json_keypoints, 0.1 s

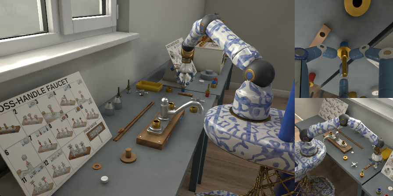R 440 -448 43, 0 -1 -100, 16 -99 1, 25, tips 0 -22 132, 17 10 131, -18 10 131. Base. Camera 127 1008 556, 33 -86 -38, -93 -37 5
{"arm": {"points": [440.1, -447.4, 162.9, 436.3, -425.7, 42.8, 443.7, -470.4, 43.0], "thumb": [0.0, -22.1, 131.7], "index": [16.7, 9.5, 130.7], "middle": [-17.8, 10.4, 130.9]}, "base": [0.0, 0.0, 0.000]}

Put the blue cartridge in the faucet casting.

{"arm": {"points": [439.3, -447.5, 157.6, 436.4, -426.4, 37.5, 444.0, -469.8, 37.8], "thumb": [0.0, -22.1, 132.7], "index": [18.7, 10.5, 132.7], "middle": [-18.8, 11.4, 132.9]}, "base": [0.1, 0.1, 0.000]}
